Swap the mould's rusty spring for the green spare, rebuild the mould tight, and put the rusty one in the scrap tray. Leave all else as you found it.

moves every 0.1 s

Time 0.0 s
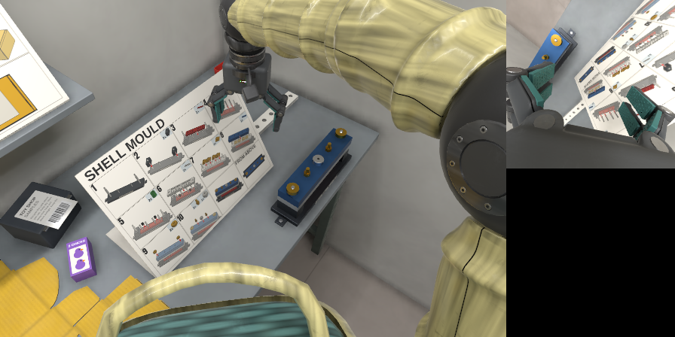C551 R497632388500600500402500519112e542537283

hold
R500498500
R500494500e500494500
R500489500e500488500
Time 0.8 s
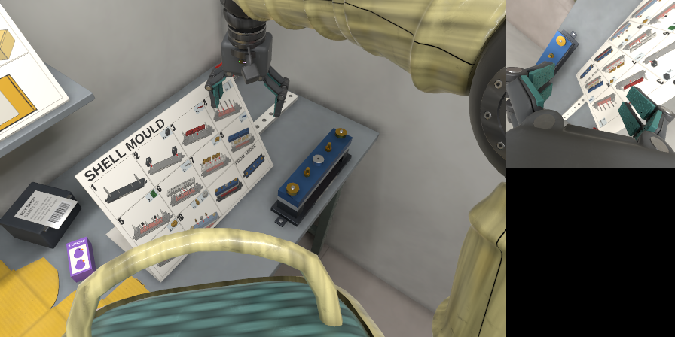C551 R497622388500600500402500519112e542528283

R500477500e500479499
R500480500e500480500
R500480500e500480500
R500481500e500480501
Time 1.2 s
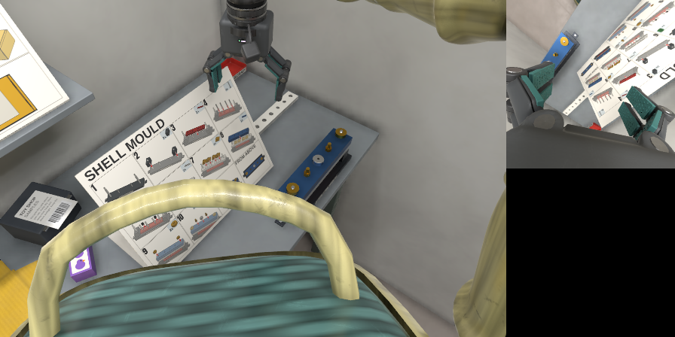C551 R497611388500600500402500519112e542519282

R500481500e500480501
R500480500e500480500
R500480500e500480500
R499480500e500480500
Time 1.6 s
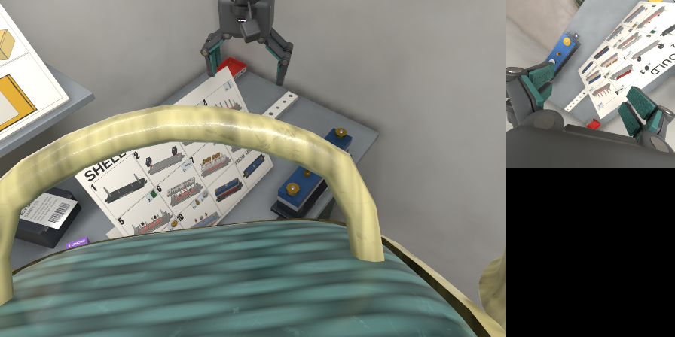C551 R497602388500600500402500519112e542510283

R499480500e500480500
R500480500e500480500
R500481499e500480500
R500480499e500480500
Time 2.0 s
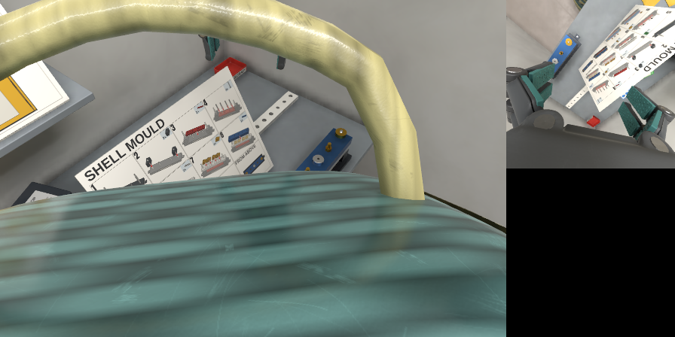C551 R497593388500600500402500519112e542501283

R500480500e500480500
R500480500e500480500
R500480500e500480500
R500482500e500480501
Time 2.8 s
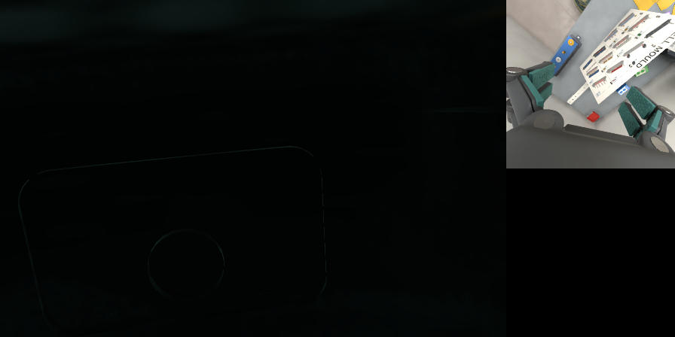C551 R497582388500600500402500519112e542487283

hold
hold
R500499500
R500500500
R500504500e500505500
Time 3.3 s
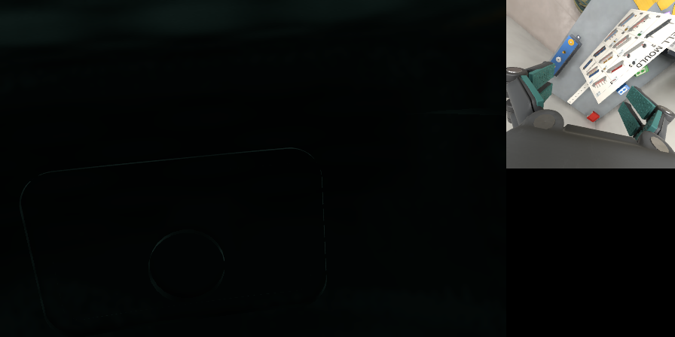C551 R497582388500600500402500519112e542487283

R500510500e500511500
R500515500e500516500
R500519500e500519500
R500523500e500521501
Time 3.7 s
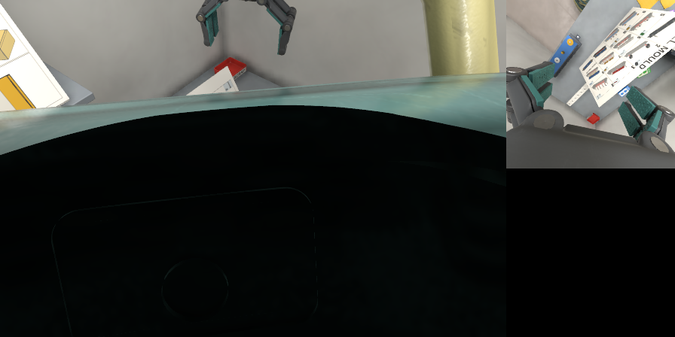C551 R497589388500600500402500519112e542494283

R500526500e499521501
R500523500e499520500
R499520500e500520500
R500519499e500520500
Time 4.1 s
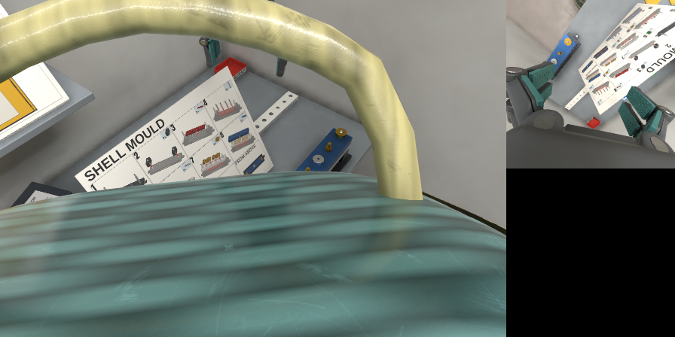C551 R497599388500600500402500519112e542503284

R500519500e500520499
R500519500e500520500
R500519500e500520500
R500519500e500520500
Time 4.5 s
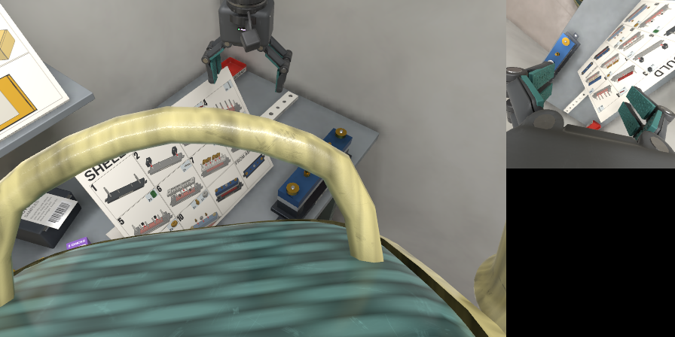C551 R497608388500600500402500519112e542512284

R500520500e500520500
R499519500e500520500
R499520500e500520500
R500520500e500520500
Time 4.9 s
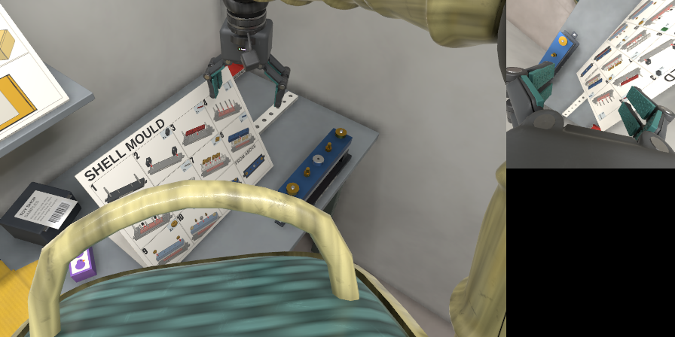C551 R497617388500600500402500519112e542521284

R500519500e500520499
R500519499e500520499
R500520499e501520500
R500520500e500520500
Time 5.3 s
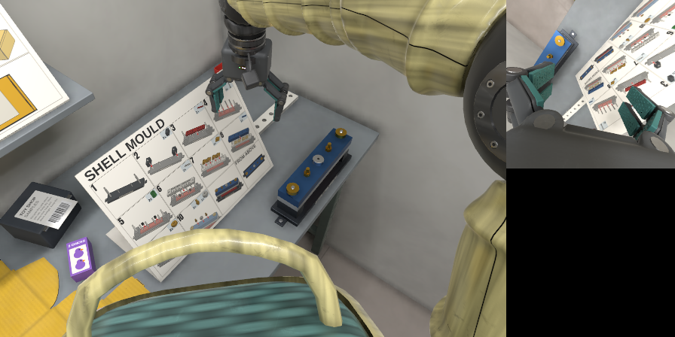C551 R497626388500600500402500519112e542530283

R500518500e500520500
R500513500e501519498
R500507500e501513499
hold
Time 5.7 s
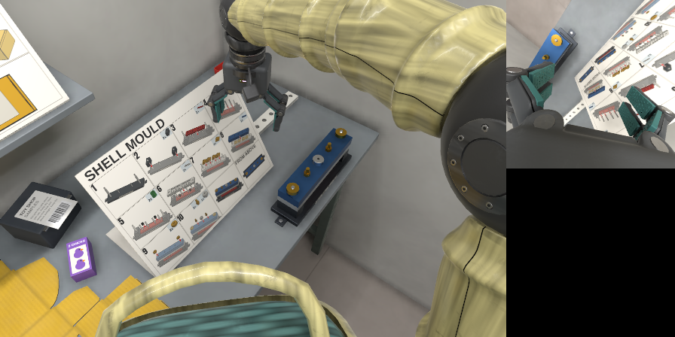C551 R497632388500600500402500519112e542537283

hold
hold
hold
hold
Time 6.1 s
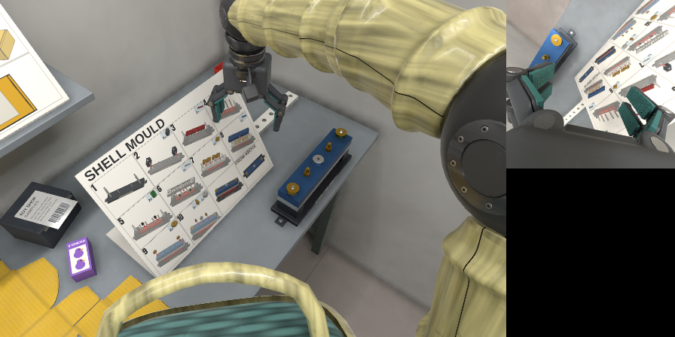C551 R497632388500600500402500519112e542537283

R505503497500503500500e509499500
R511507493500510500500e516498498
R518511489500525500500e501496488
R522513486500541500500e479494478
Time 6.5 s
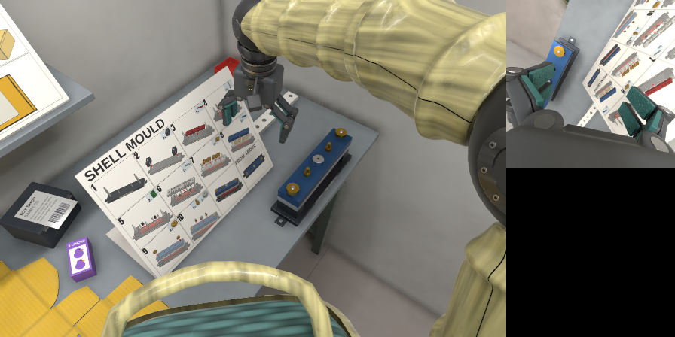C551 R503635385500600500411500546112e545536281

R522514484500549499500e467495475
R523515485500550499500e470497479
R523516487500549500500e490497487
R522516487500549500460e511497494
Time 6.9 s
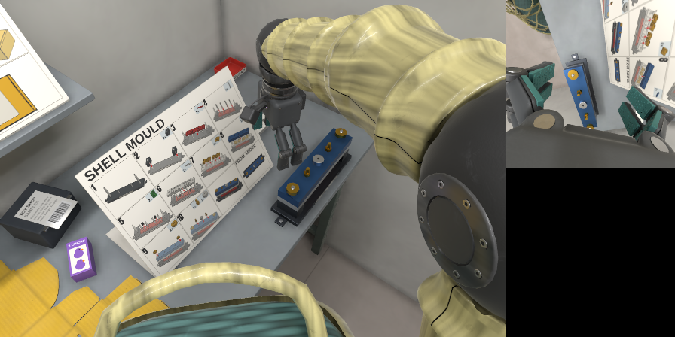C551 R513642378500600500468500595112e535534272

R522517487499550500460e518497497
R521519487499550500460e515498499
R517522489500546499460e506499500
R514524491500540499472e496501502
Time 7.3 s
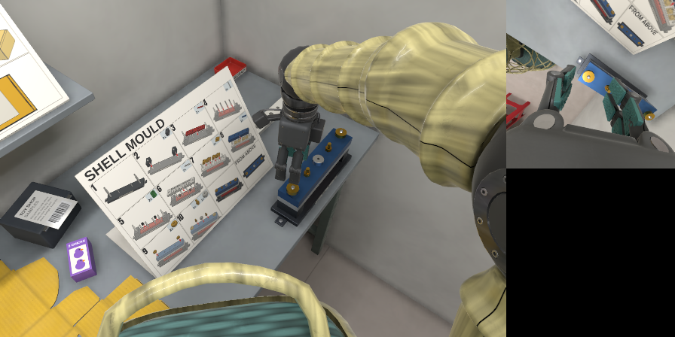C551 R522651373500600500539500592057e541533271

R508519495500525500500e497501504
R503512498500510500500e505501505
R501506499e510501505
R500504499e510501504
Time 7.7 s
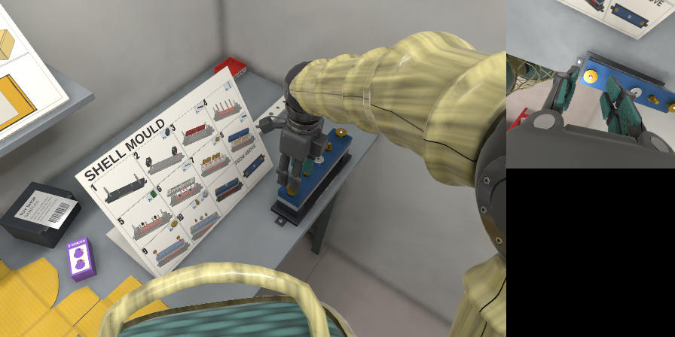C551 R523656372500600500554500584048e542534273

R500502500500500500500e506500503
R500501500e502500502
Re501500501
hold
hold
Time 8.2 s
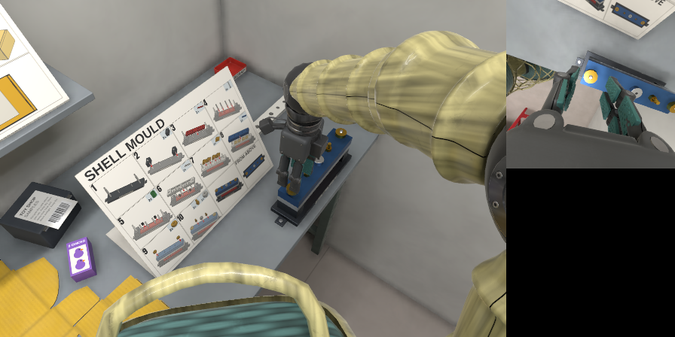C551 R523657372500600500554500584048e544534274

R499508500
R498517500
R498522500
R499522500
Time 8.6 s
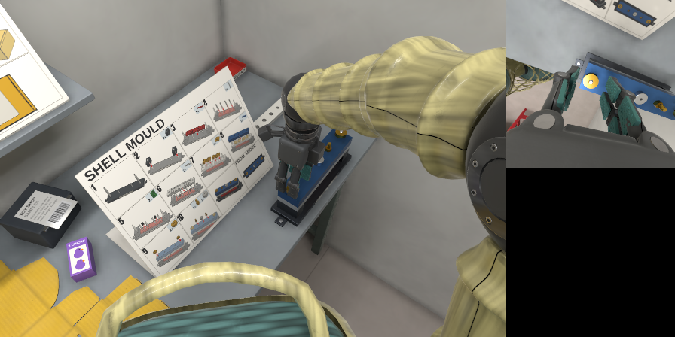C551 R523663372500600499554500584048e542535277

R500518499
R500513499
R500506500
hold
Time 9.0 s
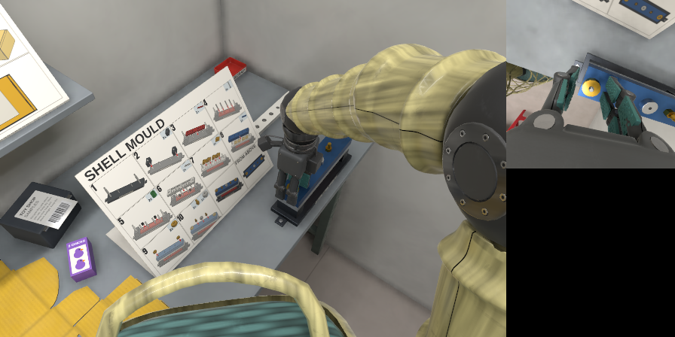C551 R523669372500600499554500584048e541536280

hold
R500499500500500500470
hold
hold
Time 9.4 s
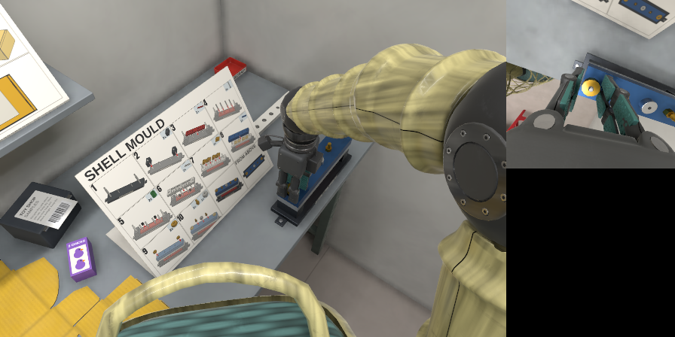C551 R523669372500600500554500584025e541536280

hold
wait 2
R499500499500500500492
Re503500501
hold
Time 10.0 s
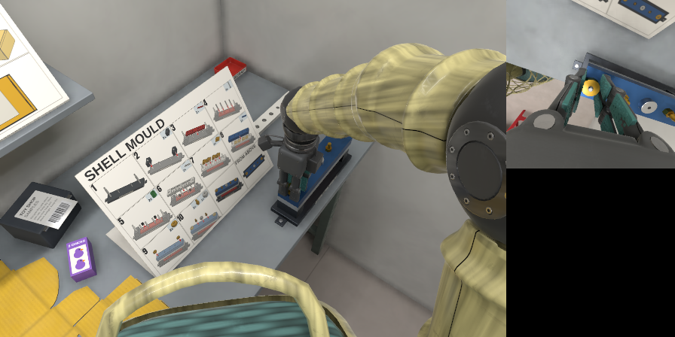C551 R523669372500600500554500584025e542536280

hold
hold
hold
R499500500500490500500
R499500499500477500500
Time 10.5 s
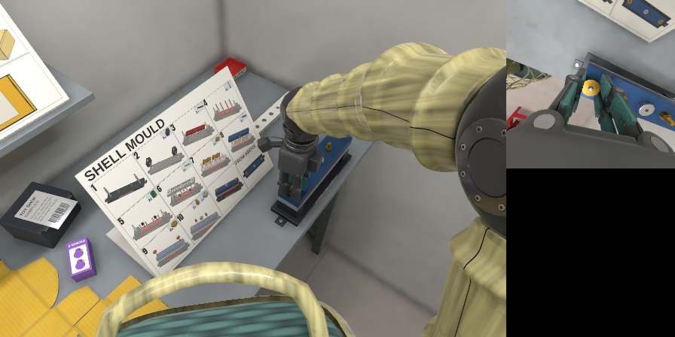C551 R523669372500600500544500590025e543536281

R499500499500461500500e540502510
R500500499500448500500
R500500499500442501500
R500500499499441501500e562514519
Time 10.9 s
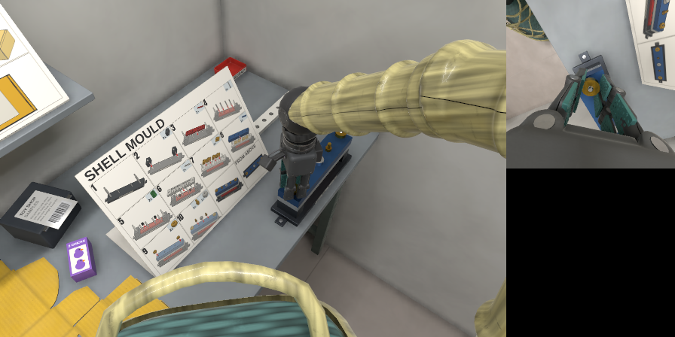C551 R523669372502600500479500598025e562538286

R499500499499441501500
R500500499499441501500e560522521
R499500499499441501500
R500500499499441501500
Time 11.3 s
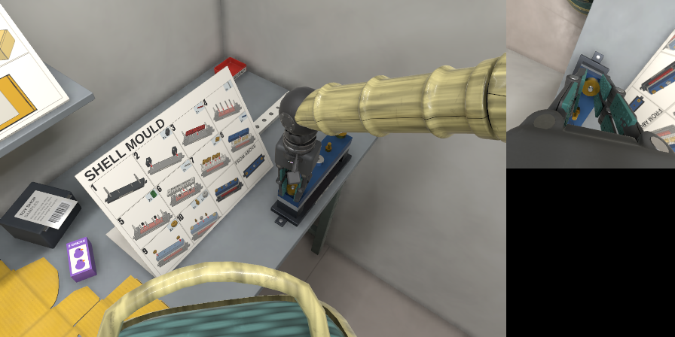C551 R523669372501600501411501545025e586546293

R500500499499441501500e550530523
R500500499499441501500
R500500499499441501500e543534521
R500500499499442500500
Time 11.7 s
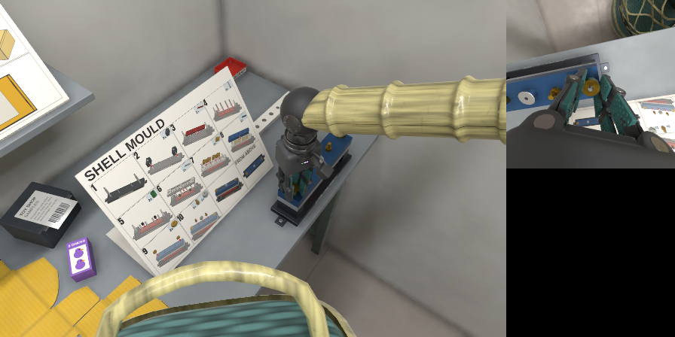C551 R523669372500600501415501448025e606559302

R500500499499443500500e534535520
R500501499499443501500
R500500499499444501500
R500500499499445500500e523531516
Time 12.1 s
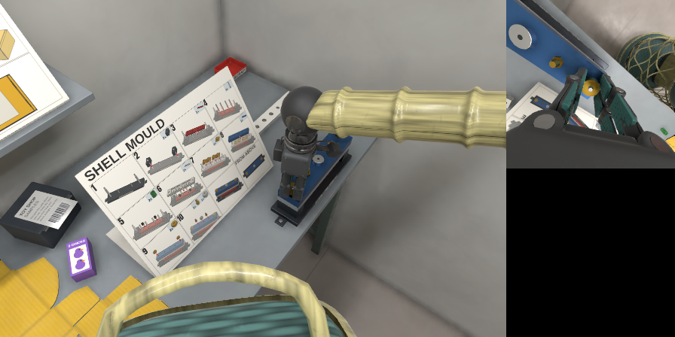C551 R523669372500600501484501401025e618572309

R500500499499445500500
R500500499499446501500
R500500499499447501500e516528512
R500500499500447501500
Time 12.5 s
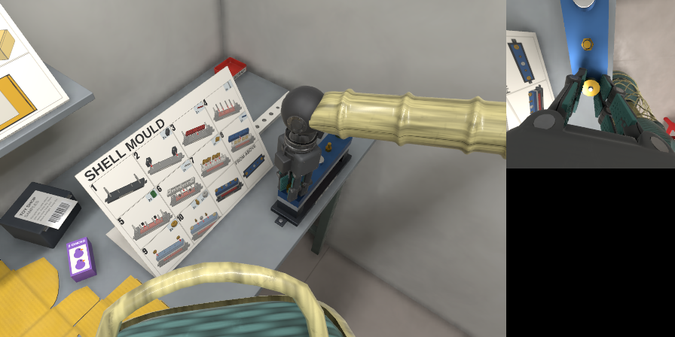C551 R523669372500600500554500416025e626584315

R500499499500447501500e513526511
R500499499500447500500
R500499499500451500500e509523510
R500499499500462500500
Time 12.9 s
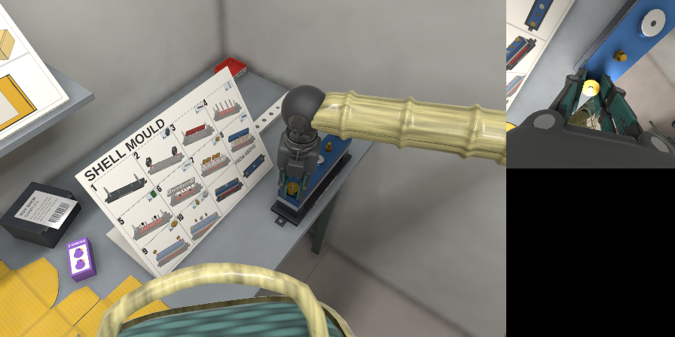C551 R523668372500600500599500486025e630595320

R500500500499475500500
R500498499499488500500
R500497499
hold
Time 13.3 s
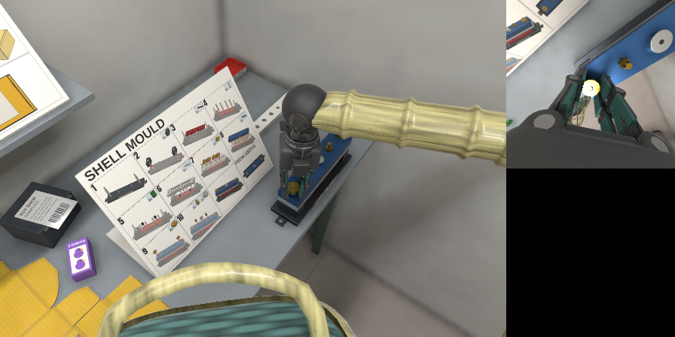C551 R523668372500600500600500502025e631597321

R500498500500500500500
hold
hold
R499493500
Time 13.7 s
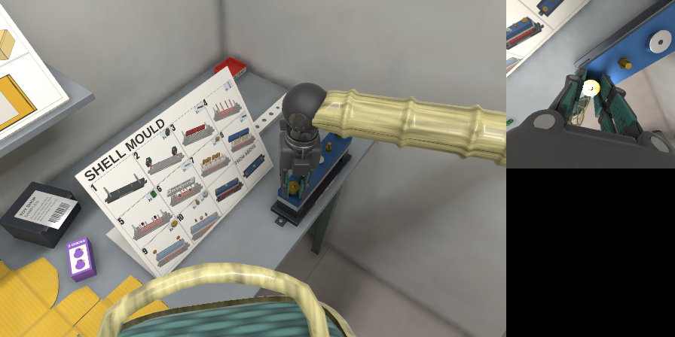C551 R523667372500600499600500503025e631597321

R499486500
R500480499500503500500e499493496
R499478498500508500500e498491495
R493481492500520500500e494483492
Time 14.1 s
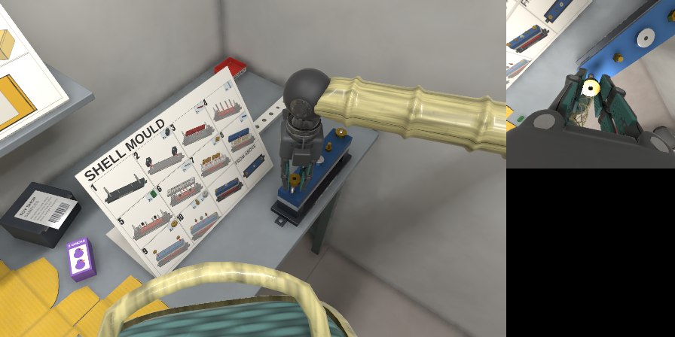C551 R523660372499600500600501497025e631594319

R486486483500533499500e489475490
R482491477500541499500
R481496475500545500500
R482501476500547500500e482469485
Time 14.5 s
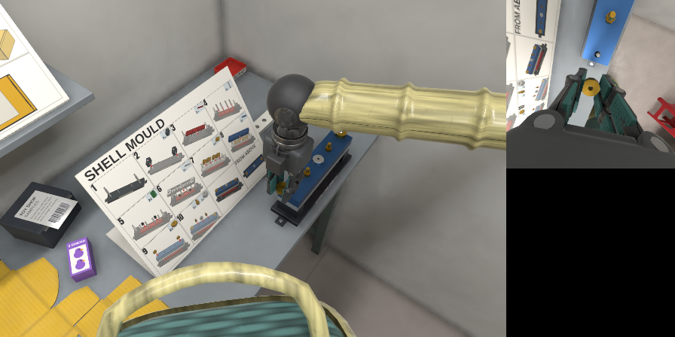C551 R516656363500600500581500442025e624581313

R482505476499547500500e480471486
R483510478499547500500e478470485
R485517481500549500500e475470486
R488524484500551500500e472471487
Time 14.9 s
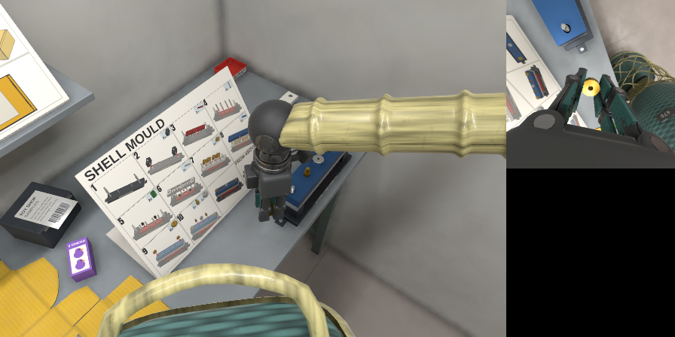C551 R508662352500600500511500401025e614567307

R491530489500552500500e468472488
R494533492500553500500e464473490
R496536494500550500500e461477494
R497540496500543500500
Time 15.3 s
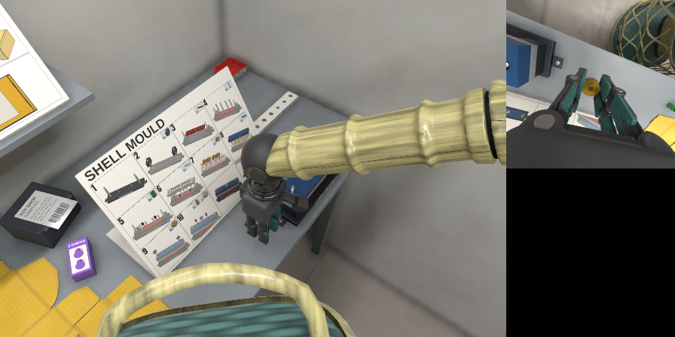C551 R506676349500600500445500416025e597556303

R499537499500527500500
R500530500
R501521500
R500513499
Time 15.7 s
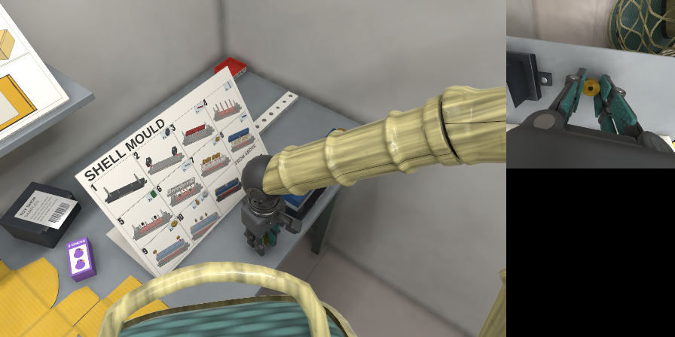C551 R506690349500600500427500432025e587554307

R499506499501500500500
Re501501502
hold
hold
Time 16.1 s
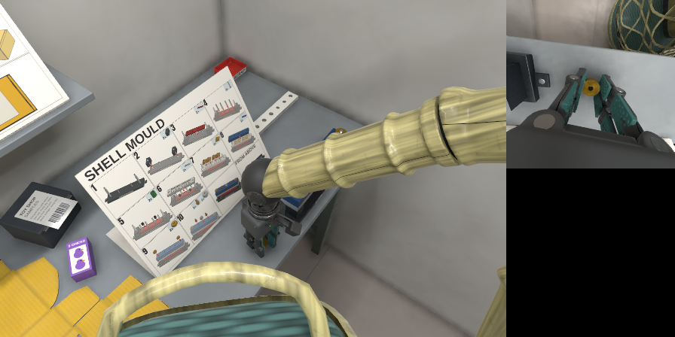C551 R505691349500600501427500432025e586555308

R500501500500500500517
hold
hold
hold
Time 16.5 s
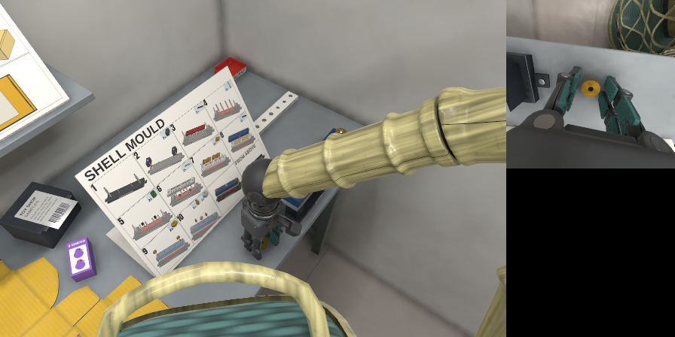C551 R505691349500600501427501432042e586555308

R500498500
R500493500
R500485501
R501470501500506500500
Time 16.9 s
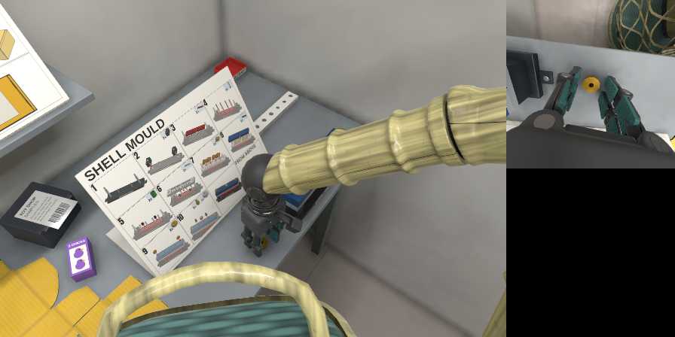C551 R506688349500600501427501432042e588554306

R502456502500513500506
R505449507500528500500e504481464
R509449513499543500500e494477460
R516455522499551500500e485477462
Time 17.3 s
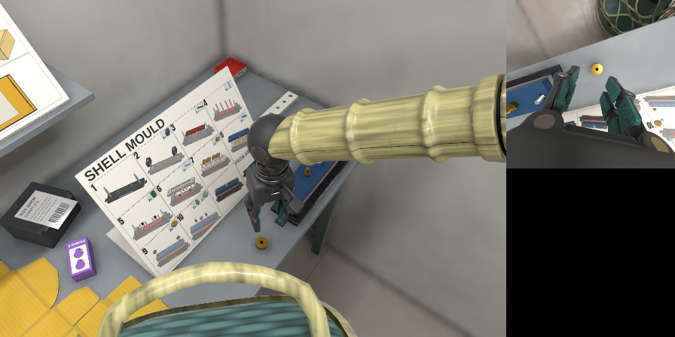C551 R509665353500600501403500477048e589545291

R521463530499553499500e478480469
R527477537499554499500e473486481
R531489541500554499500e469490492
R532496544500554499500
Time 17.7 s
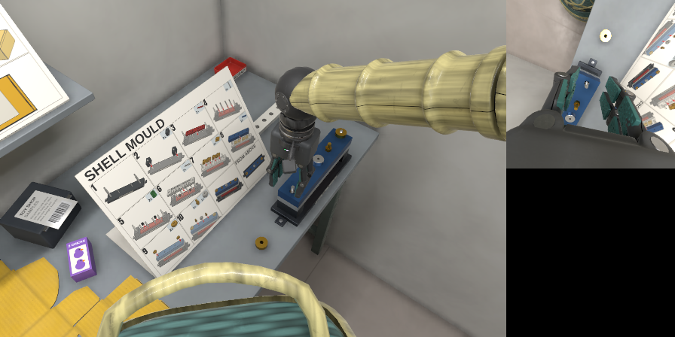C551 R520656367500600500412500548048e578539282

R532500544500553499500
R533501544501553499500e462500512
R533501544501554499500e463503516
R533501544500554499500e462507521
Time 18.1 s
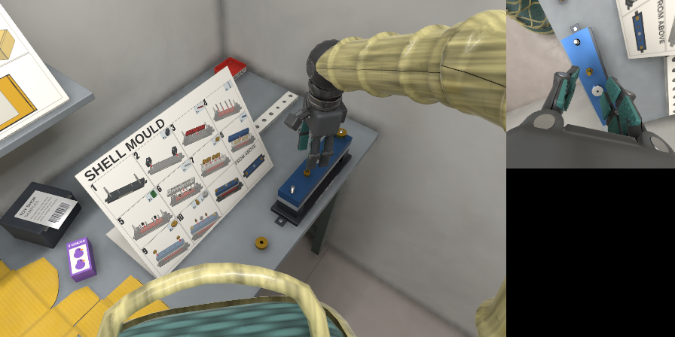C551 R536655389499600499486501599048e563539287

R533502544500554499500e462510525
R533503544500553498500e465513528
R533503544501550498500e470517532
R530505540501539499500
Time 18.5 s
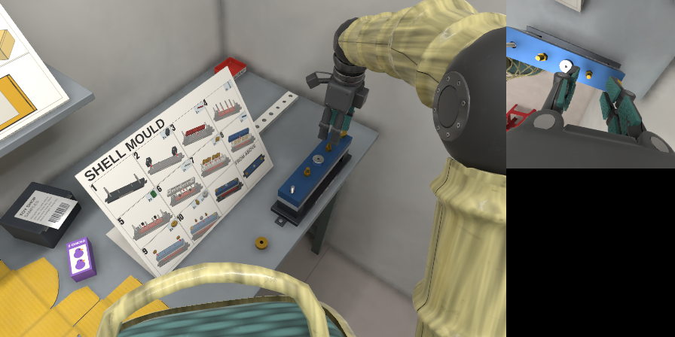C551 R549655406500600499554501584048e549544299

R526506534501525499500
R518507522500512499500
R509507511
R504505505501500499500
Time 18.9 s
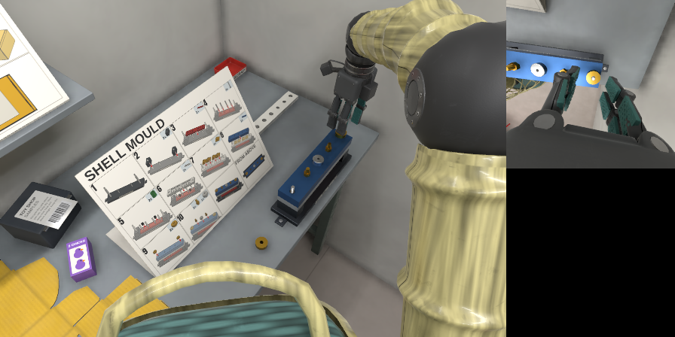C551 R557658417500600499572501569048e547550309

R502503503
hold
hold
hold
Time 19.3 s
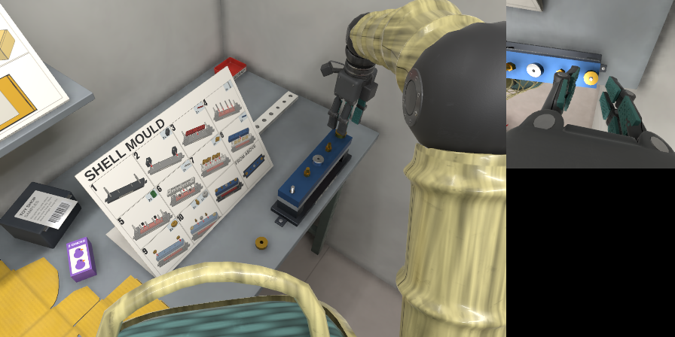C551 R557659417500600500572500569048e547551309

R500507501
R500515502
R500520502
R499520500
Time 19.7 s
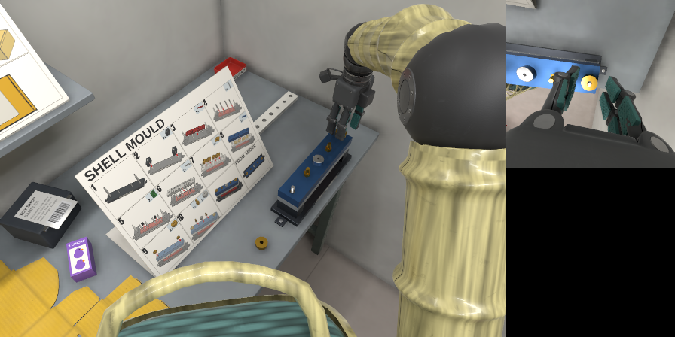C551 R558664418500600500572500569048e547552312

R499516499
R500511499
R500505500
hold
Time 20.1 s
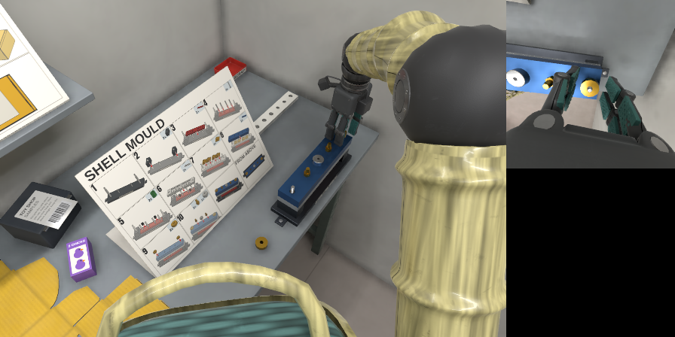C551 R557669418500600500572500569048e547554314

R499500500500500500470
hold
hold
hold
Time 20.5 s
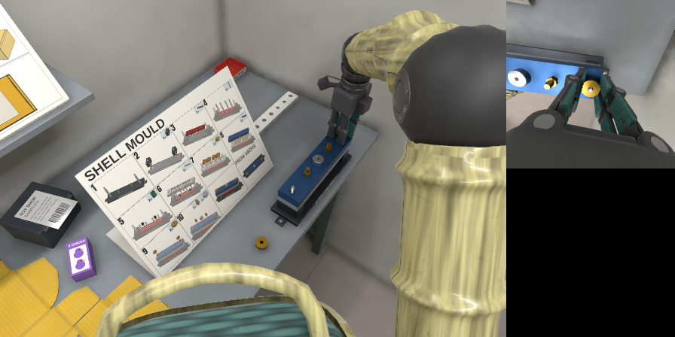C551 R557669418500600499572500569025e547554314

hold
hold
R501501501500500500491
hold
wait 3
